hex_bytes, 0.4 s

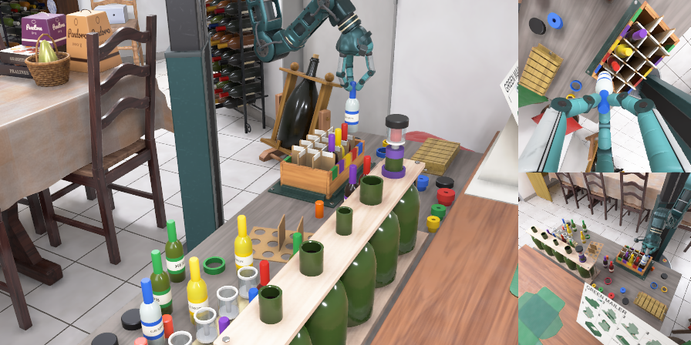R 239 495 1522, 0 100 0, -91 0 41, 11, tips 0 -15 151, 11 6 151, -12 7 152. Base. Camera 751, -2 44 90, 100 4 0

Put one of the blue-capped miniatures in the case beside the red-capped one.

80C7FB96C800800800F068008008008008008007F48007F5800800800
